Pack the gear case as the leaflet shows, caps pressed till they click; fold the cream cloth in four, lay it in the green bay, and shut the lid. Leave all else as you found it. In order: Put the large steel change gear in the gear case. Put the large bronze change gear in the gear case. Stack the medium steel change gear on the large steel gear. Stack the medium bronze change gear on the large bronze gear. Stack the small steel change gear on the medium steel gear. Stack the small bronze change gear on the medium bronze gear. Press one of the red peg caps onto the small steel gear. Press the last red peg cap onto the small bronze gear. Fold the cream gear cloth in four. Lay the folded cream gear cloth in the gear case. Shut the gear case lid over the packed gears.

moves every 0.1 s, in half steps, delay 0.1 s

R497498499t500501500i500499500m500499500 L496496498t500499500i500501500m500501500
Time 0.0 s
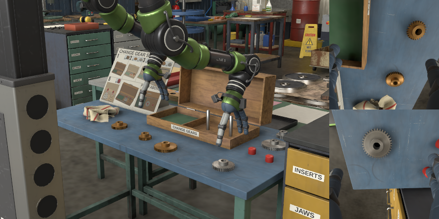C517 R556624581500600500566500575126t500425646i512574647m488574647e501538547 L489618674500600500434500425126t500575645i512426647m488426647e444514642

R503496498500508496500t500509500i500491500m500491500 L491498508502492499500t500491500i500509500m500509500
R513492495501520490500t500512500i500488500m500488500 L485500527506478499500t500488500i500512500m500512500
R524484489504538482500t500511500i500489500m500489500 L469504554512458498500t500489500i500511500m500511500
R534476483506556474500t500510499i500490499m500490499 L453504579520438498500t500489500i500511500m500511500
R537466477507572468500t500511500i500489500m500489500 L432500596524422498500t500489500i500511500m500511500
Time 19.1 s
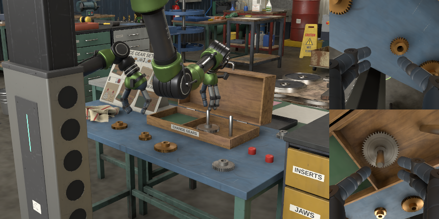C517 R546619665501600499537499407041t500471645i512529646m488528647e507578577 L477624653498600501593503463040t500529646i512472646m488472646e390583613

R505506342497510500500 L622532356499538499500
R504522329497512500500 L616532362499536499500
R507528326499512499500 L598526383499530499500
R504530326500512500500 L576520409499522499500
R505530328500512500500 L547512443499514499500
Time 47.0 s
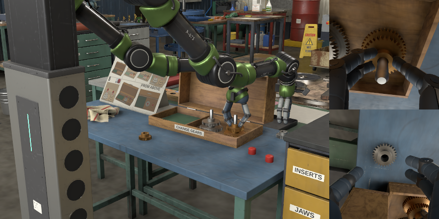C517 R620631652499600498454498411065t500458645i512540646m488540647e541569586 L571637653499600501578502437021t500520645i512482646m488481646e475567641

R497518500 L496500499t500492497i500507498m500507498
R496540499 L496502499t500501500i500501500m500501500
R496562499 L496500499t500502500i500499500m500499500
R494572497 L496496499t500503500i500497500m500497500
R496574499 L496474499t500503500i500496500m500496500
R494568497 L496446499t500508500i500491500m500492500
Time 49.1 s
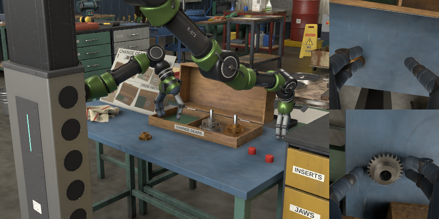C517 R620648652500600499454499411064t500459646i512540646m488540647e544566588 L499628652500600501577501437063t500541645i512460646m488460646e409596624

L388518497
L431510498
L463506499
hold
hold
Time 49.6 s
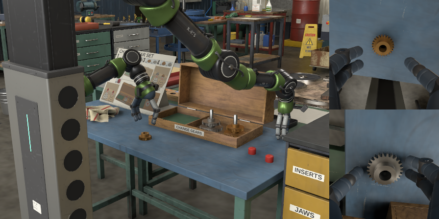C517 R619648652500600499454499411065t500458646i512540646m488540647e545565588 L481631652499600501577501437063t500541645i512460646m488460646e397595617

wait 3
Rt500499500
L500500500
hold
hold
Rt500508500i500492500m500492500
Rt500512500i500488500m500488500
Rt500512500i500488500m500488500 L499500499
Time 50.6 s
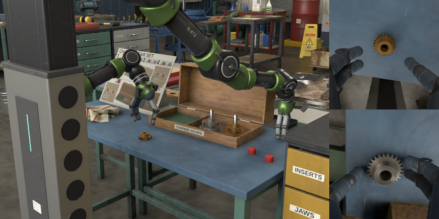C517 R620648652500600499454499411055t500463646i512535646m488535647e545565588 L481631652499600501577502437063t500541645i512460646m488460646e397595617

Rt500512500i500488500
Rt500501500i500499500m500499500
Rt500507498i500497499m500495499
Rt500514496i500492497m500490497
Rt500518495i500488497m500487497
R496490496
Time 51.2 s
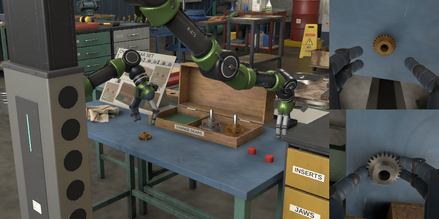C517 R620648652500600499454499411046t500467645i512530646m488531646e545565588 L481631652499600501577502437063t500541645i512460646m488460646e397595617

R494468491t500517496i500488497m500487497
R492436483499498501500
R483402471500494500500
R464386451500486500500
R439390428500476500500
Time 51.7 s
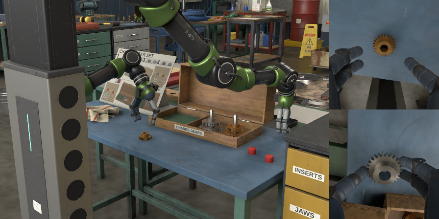C517 R618637648499600499456498410045t500468645i512530646m488531647e539572584 L481631652499600501577502437063t500541645i512460646m488460646e397595617

R413400414500468500500
R394412411499460501500
R377424428499454501500
R362436461499448501500
R351452502499444501500
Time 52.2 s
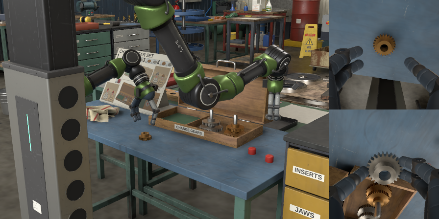C517 R596619634500600498483499401045t500468645i512530646m488531647e525586572 L481631652499600501577502437063t500541645i512460646m488460646e397595617

R351470542499444501500
R356484570499448501500
R363496589499452501500
R373502601500458503500
R383508609501462501500
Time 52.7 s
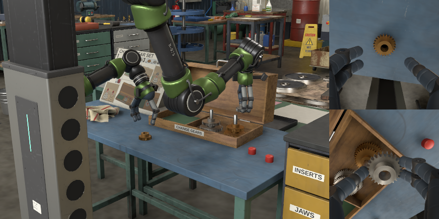C517 R569617648501600498516497401045t500468645i512530646m488531647e515589573 L481631652499600501577502437063t500541645i512460646m488460646e397595617

R392510613501466501500
R398514613501470501500
R409514605501474501500
R427510588501480501500
R448506562500486500500
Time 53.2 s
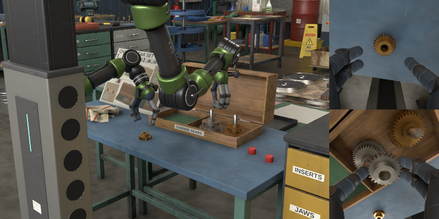C517 R552620668500600498534498406045t500468645i512530646m488531647e512586582 L481632652499600501577502437063t500541645i512460646m488460646e397595617

R471502534
R486500514501496499500
hold
hold
hold
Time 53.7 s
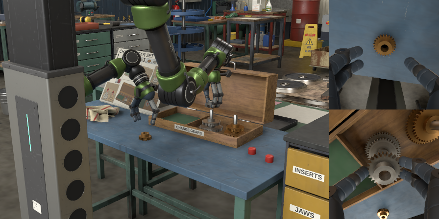C517 R549620672501600498537498407045t500468645i512530646m488531647e511586585 L481631652499600501577501437063t500541645i512460646m488460646e397595617

R500508500
R500520500
R500530500
R500534500
R499540499
R499548499
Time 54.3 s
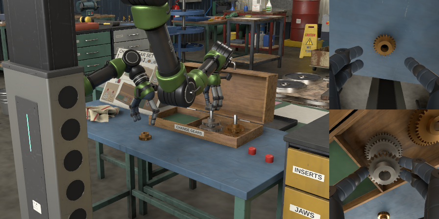C517 R549625672501600498537498407045t500468645i512530646m488531647e511586584 L481632652499600501577501437063t500541645i512460646m488460646e397595617

R499546499
R499540499
R499524499
hold
hold
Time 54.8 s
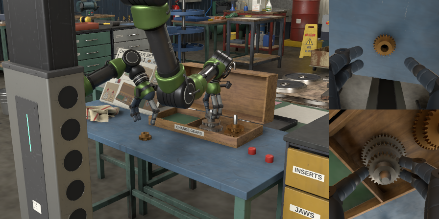C517 R549633672501600498537498407045t500468645i512530646m488531647e510586583 L481632652499600501577501437063t500541645i512460646m488460646e397595617

hold
R499500499t500512498i500490498m500490498 L499520499
Rt500504499i500497499m500496499 L499542499
Rt500499500i500501500m500501500 L499564499
R500496497t500498500i500502500m500502500 L499572499
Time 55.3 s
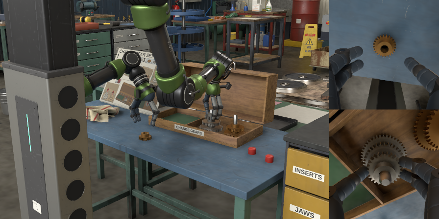C517 R549633672501600498537498407047t500467645i512531646m488532647e510586583 L481635652499600501577502437063t500541645i512460646m488460646e397595617

R500478497t500497500i500503500m500503500 L499574499
R500452497t500496500i500504500m500504500 L499568499
R503418492t500496500i500505500m500504500 L499548499
R510398479500502500500
R526418441500504500500
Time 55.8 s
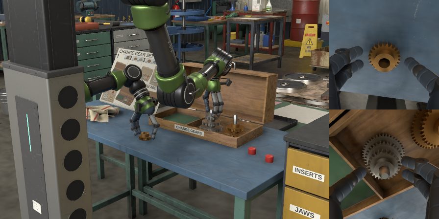C517 R550624671501600498536498407057t500462645i512536646m488536647e511586584 L481648652499600501577501437063t500540645i512460646m488460646e396595616

R545458403499508501500 Lt500501501
R560500369499512501500 L499502499501500501500
R567522357499514501500 Lt500502501
R570532351500514500500
R570536351500514500500
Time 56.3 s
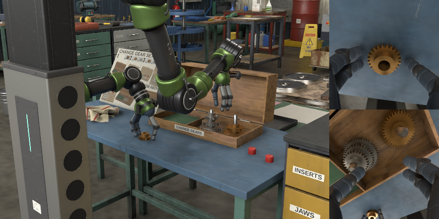C517 R561621649500600498530498405058t500461645i512537646m488537647e510590572 L481648652499600501577501437063t500540645i512460646m488460646e395595616

R570536351500514500500
R569538352499514499500 Lt500503501
R567536357499514499500
R563536364497512500500
R552528388499510501500
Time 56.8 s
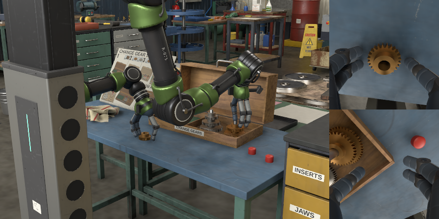C517 R573628624500600499522499402058t500461645i512537646m488537647e507594560 L481648652499600501577501437063t500540646i512460646m488460646e396595616

R539520414 Lt500504500
R523512447499504499500
R512506472
hold
Lt500504501
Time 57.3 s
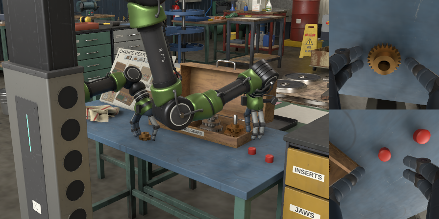C517 R579631610500600498518498402058t500461645i512537646m488537647e507594557 L481648652499600501577501437064t500541645i512460646m488460646e396595616

hold
hold
Lt500492500i500508500m500508500
Lt500488500i500512500m500512500
L499504499i500512500m500512500
Lt500488500i500512500m500512500
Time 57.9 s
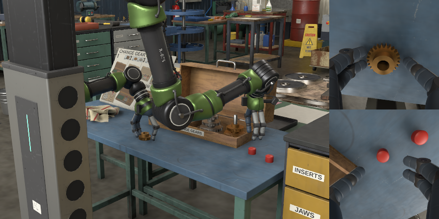C517 R580631610500600498518498402058t500461645i512537646m488537647e507594557 L481648652499600501577501437048t500535646i512469646m488469646e396595616

Lt500487500i500510500m500499500
Lt500496499i500501500m500501500
Lt500490497i500504498m500506498
Lt500484495i500510497m500512497
L497492500t500483495i500512496
L503472500t500483496i500513497m500512498
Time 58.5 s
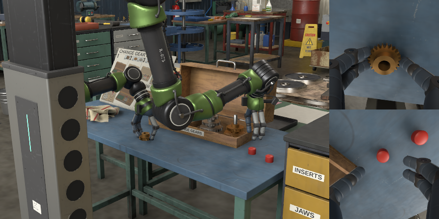C517 R580631610500600498518498402058t500461645i512537646m488537647e507594557 L481648652499600501577501437042t500531645i512472646m488472646e396595616

L518442499m500513497
L541410499
L572402500
L608414499
L637436501
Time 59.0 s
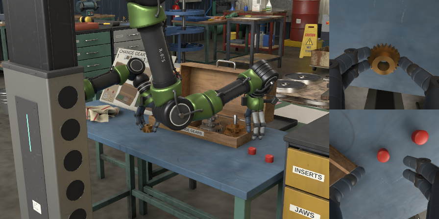C517 R580631610500600498518498402058t500461645i512537646m488537647e507594557 L488636652499600501577502437041t500530645i512472646m488471647e404596622

L657456501
L665466501500498500500
L668470498
L668472498
L668472498
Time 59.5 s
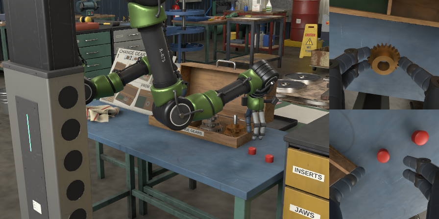C517 R580631610500600498518498402058t500461645i512537646m488537647e507594557 L519628652497600501578503437041t500530645i512472646m488472647e431593633

L670472500500498497500
L670472500
L667472499
L663472501
L643474501
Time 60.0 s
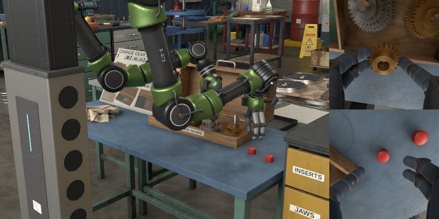C517 R580631610500600498518498402058t500461645i512537646m488537647e506594557 L552623652497600501578503438041t500530645i512472646m488472647e460580639

L613478502
L575484500
L540490501
hold
hold
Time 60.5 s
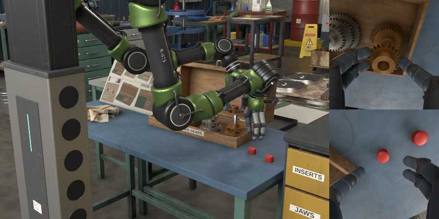C517 R580631610500600498518498402058t500461645i512537646m488537647e506594556 L571621652498600501578503438041t500530645i512472646m488472647e474568641

hold
hold
L499510501
L499520501
L499530501
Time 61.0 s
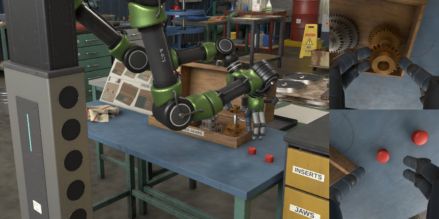C517 R580631610500600498518498402058t500461645i512537646m488537647e506594557 L571622652498600501578502438041t500530645i512472646m488472647e474568641

L497532500
L497540500
L497548500
L497546500
L497538500
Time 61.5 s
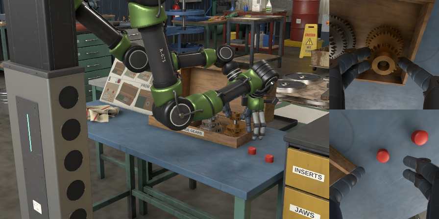C517 R580631610500600498518498402058t500461645i512537646m488537647e506594557 L571630653498600501578502438041t500530645i512472646m488471647e474568641

L497522500
Lt500485496i500514496
hold
hold
hold
R497516500t500505500i500495500m500495500 L497500500t500492499i500507499m500507499
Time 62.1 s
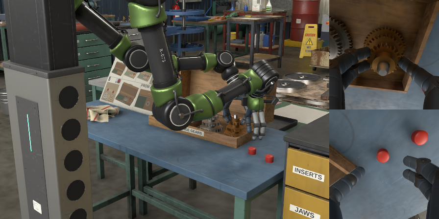C517 R580631610500600498518498402058t500461645i512537646m488537647e506594557 L571633653498600501578502438041t500530645i512472646m488472647e475567641

R499534501 L497502500t500499500i500500501m500500501
R497554500m500495500 Lt500501500i500498500m500498500
R499564501t500504500i500496500m500496500 L496496499t500503500i500497500m500497500
R499566501t500504500 L496474499t500504499i500497499m500497499
R499558501t500502500 L494446500t500505500i500495500m500495500
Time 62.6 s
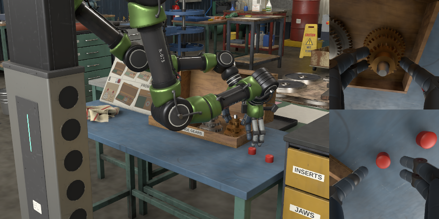C517 R580641610500600498518498402046t500468645i512531646m488531647e505594556 L571633653498600501578502438048t500534645i512469647m488468647e475567641

R497540500t500504500i500497500m500496500 L483412505500498500500t500503500m500496500
Rt500509498i500493499m500492498 L464392512500494500500
Rt500500501i500500501m500501500 L423414530500486500500
Rt500497501i500502500m500503500 L382450548500480500500
Rm500504501 L349490560499476501500
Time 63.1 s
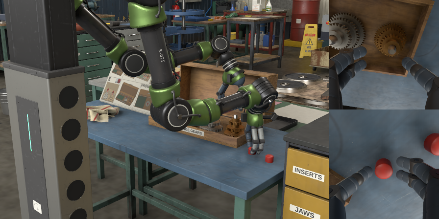C517 R580646610500600498518498402040t500471645i512529647m488528646e505595556 L563617656499600501581502442054t500536645i512465647m488465647e467575641

L334508567499474501500
L329516568499472501500
L328520570501472501500
L329520568501472501500
L329520568501472501500
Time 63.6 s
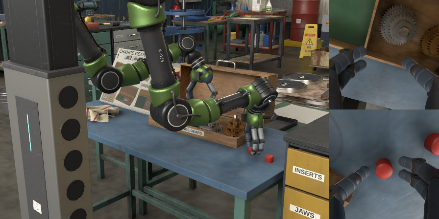C517 R580646610500600498518498402044t500469646i512530646m488530647e505594556 L528620671499600501591501459054t500536645i512465647m488465647e441589640

L329520568500472503500
L328520567500472503500
L329520568500472503500
L329520568500472500500
L329520568500472500500
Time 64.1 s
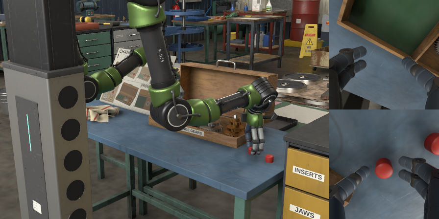C517 R580646610500600498518498402044t500469646i512530646m488530647e505594556 L499623683499600500597501475054t500536645i512465647m488465647e420595634

L331522567501472501500
L331522567501472501500
L331520567500472503500
L331520567500472503500
L331520567501474501500
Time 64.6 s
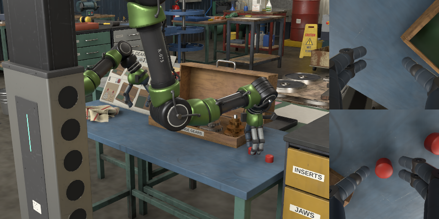C517 R580646610500600498518498402044t500469646i512530646m488530647e505594556 L467627696499600500600501494054t500536645i512465647m488465647e409596625

L334520567501474501500
L342520564501474501500
L366516555500478503500
L396514540500484503500
L435508525501490501500
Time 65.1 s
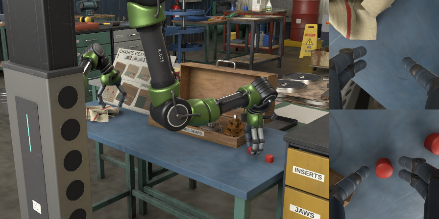C517 R580646610500600498518498402044t500469646i512530646m488530647e505594556 L439631707499600499600501509054t500536645i512465647m488465647e409596623

hold
hold
hold
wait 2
Rt500509500i500492500m500492500
Rt500512500i500489500m500488500
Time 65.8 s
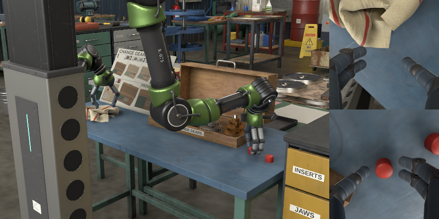C517 R580646610500600498518498402044t500469646i512530646m488530647e505594556 L434631709498600500599502512054t500536645i512465647m488465647e409596623

Rt500512500i500489500m500488500
Rt500511500i500489500m500488500
Rt500506500i500494500m500495500
Rt500502499i500501500m500498499
Rt500512495i500493497m500490496
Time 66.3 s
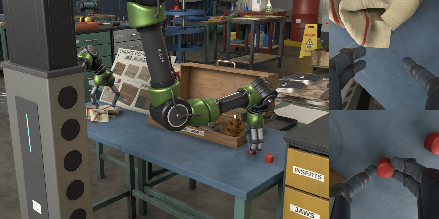C517 R580646610500600498518498402020t500481647i512518647m488518648e505594556 L434631709498600500599502512054t500536645i512465647m488465647e409596624

Rt500522490i500485494m500483493
Rt500528485i500478491m500476490
Rt500527485i500478491m500476489
R499486501m500475489
R496464507i500477490
